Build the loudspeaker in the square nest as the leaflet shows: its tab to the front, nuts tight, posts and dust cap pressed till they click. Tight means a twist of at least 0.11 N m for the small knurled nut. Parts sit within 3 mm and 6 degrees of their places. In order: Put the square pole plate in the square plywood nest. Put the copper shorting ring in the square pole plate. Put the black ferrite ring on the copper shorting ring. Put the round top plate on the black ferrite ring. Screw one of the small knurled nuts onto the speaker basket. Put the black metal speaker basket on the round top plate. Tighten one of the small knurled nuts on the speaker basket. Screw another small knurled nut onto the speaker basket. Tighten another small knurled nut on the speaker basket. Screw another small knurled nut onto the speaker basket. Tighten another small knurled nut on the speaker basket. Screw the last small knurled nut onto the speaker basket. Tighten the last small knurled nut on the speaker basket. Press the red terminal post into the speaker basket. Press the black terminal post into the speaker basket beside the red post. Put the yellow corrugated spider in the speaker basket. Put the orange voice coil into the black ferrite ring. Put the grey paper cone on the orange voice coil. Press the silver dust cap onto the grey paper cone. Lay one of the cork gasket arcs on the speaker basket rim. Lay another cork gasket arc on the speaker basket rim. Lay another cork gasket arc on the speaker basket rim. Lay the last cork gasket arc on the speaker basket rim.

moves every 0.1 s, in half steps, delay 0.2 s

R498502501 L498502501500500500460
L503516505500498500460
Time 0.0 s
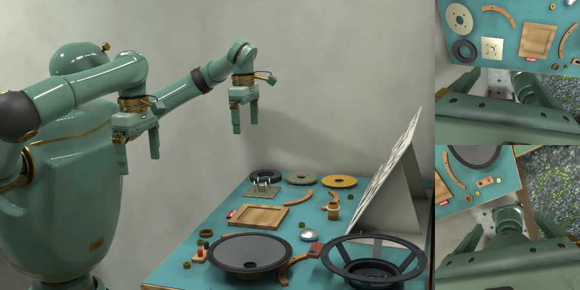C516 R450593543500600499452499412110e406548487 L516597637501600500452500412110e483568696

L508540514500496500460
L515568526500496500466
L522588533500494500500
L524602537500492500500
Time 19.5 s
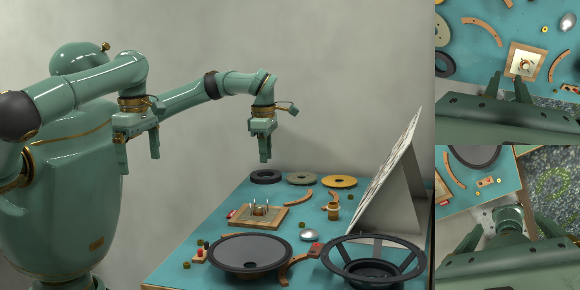C516 R451593543500600499452499412110e407548487 L529617618501600500463500407030e494571681

B511494521
B514493526
L500502500 B516492531
B518491536
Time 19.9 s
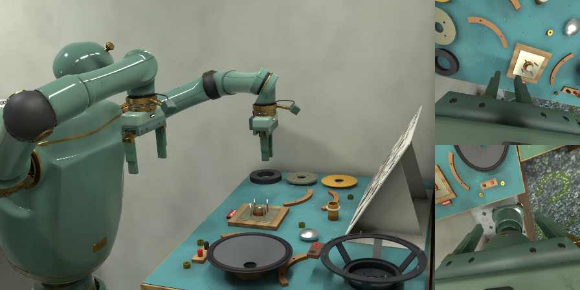C516 R458593543500600499458499409110e417548485 L531617623501600500468500405030e492571684

B520491539
B522490541
B523489544
B523489545
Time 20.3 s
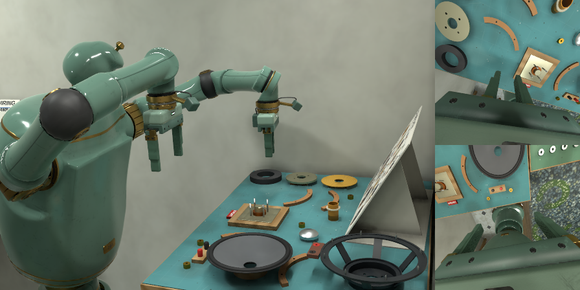C516 R472593547500600499470499405110e436548484 L534617635501600500481500402030e488570690

B524488546
B523488545
B523489545
B523489544
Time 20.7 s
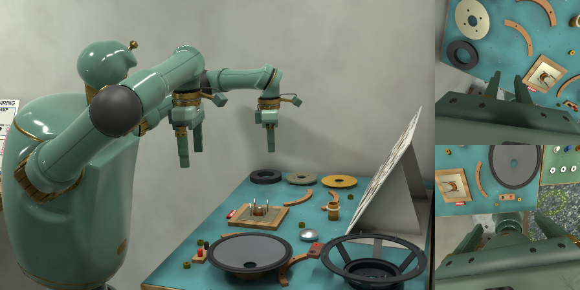C516 R484593551500600499481499402110e458548485 L536617646501600500492500400030e483571696

B522490541
B519491537
B518491534
B515492530
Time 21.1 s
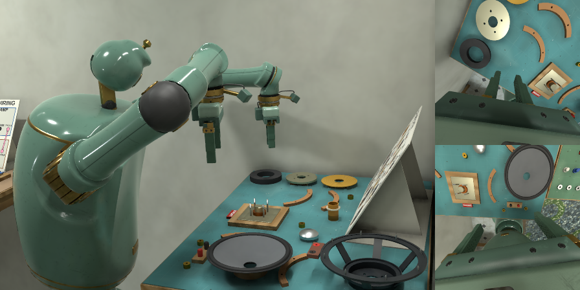C516 R497593558500600499494499400110e479548489 L536617659501600500506500400030e478571701

B513493526
B510495520
B508496515
B505498509
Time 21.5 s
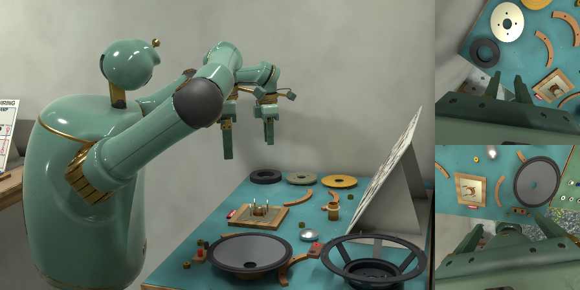C516 R503593562500600499501499400110e491548492 L536617665501600500512500401030e474571704

hold
hold
hold
hold
